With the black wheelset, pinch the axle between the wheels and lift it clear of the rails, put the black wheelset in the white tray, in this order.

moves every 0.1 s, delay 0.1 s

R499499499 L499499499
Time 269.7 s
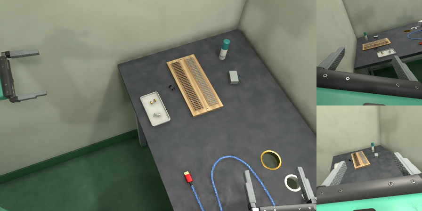C560 R564657292495507600600494505110e541694158 L416657364595512529521541411110e340721293

R499497499 L499498499
R499492499e500493500 L499493499e500493500
R499486500e500486500 L499486500e501486499
R499480499e500480500 L499480499e500480499
R499476499e502478501 L499476499e499478502
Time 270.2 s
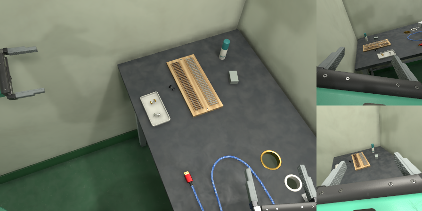C560 R564653292495507600600494505110e542691158 L416652364595512529521541411110e340718294

R499473499e504477501 L499473499e499477505
R499475499e503478501 L499475500e500478504
R499478499e501479501 L500479500e500480501
R499479499e500480501 L500479499e500480500
R500479499e500480501 L499479499e500480499
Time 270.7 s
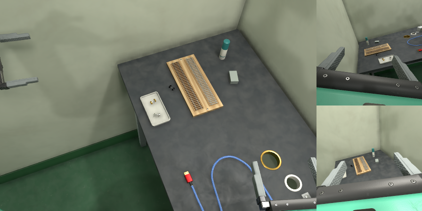C560 R564639292495507600600494505110e542677158 L416638364595513529521541411110e340704295

R500478499e500479500 L499479499e501479499
R499478500e501479500 L499479499e500479500
R499479500e501479500 L499479499e500480500
R499479499e500480500 L499479499e500480500
R499479499e499480500 L499480499e501480500
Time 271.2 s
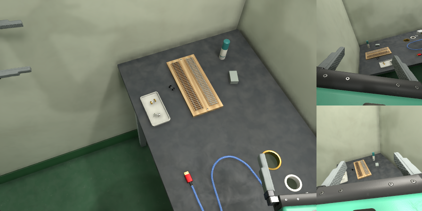C560 R564628292495507600600494505110e543665158 L416627364595513529521541411110e340692295

R499479499e500479500 L499479499e501479500
R499482499e498481500 L499482499e501481497
R499486499e496484499 L499487499e501483494
Re498491500 L499493499e501491496
hold
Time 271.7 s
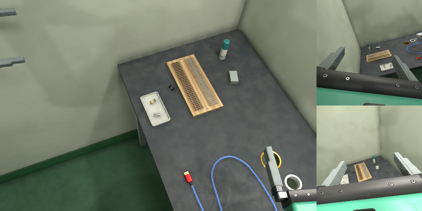C560 R564620292495507600600494505110e541656158 L416619364595512529521541411110e340683293

hold
L499499500
hold
R498498499500500500460
R495503506499499499460
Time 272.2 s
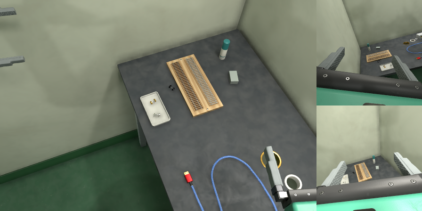C560 R564620292495507600600494505100e541656158 L416619364595513529521541411110e340684293

R491509515498498499460
R486514525496496498470
R482518531494495497500
R480522536493494496500
R479525538492493496500
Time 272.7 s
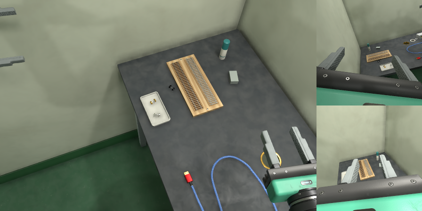C560 R557627305489514598599491512048e550653163 L416619364595513529521541411110e340684293

R477527539490492495500
R477527538489492495500
R477528539489491495500
R478529538489490495500
R478529537489490495500
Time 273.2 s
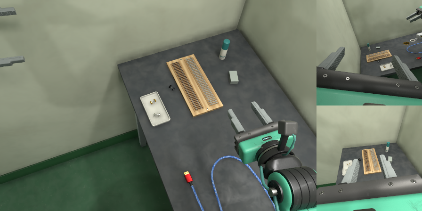C560 R545643327477534591595486529048e566651185 L416619364595513529521541411110e340684293

R478529537489490494500
R478530537489490494500
R478530536488491495500 L499499499
R479531535489491495500
R479532535490491495500
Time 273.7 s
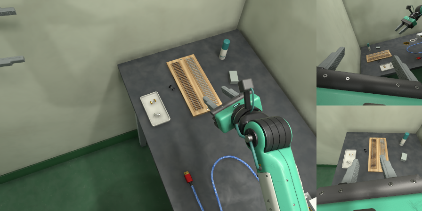C560 R534660347466554577586485549048e568656214 L416619364595513529521541411110e340684293

R479533534490492495500
R480533533490492496500
R481534532491493496500e481506547
R482534530492494496500e479506542
R483535526494495497500
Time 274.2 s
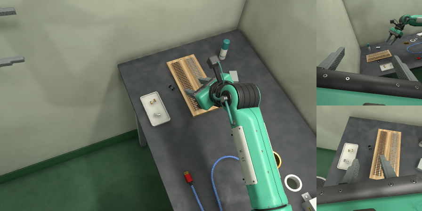C560 R523681368460571558575489565048e558661245 L416619365595513529521541411110e340684293

R486533522496496498500
R490528516
R493521511500500499500
R497512505
hold
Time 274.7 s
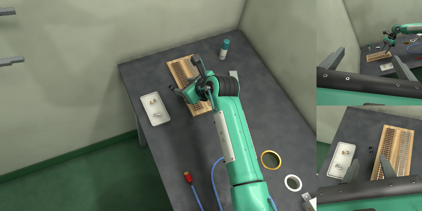C560 R518695377459574554572490568048e552662254 L416619365595513529521541411110e340684293

R500500499
hold
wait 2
R500498499
R500497498
hold
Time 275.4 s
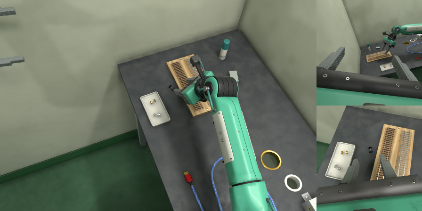C560 R518695377460574554573490568048e551663255 L416619364595512529521541411110e340684293

hold
hold
R495505507500499500481
R489512515
R483518521501498501500
R482523522501498502500
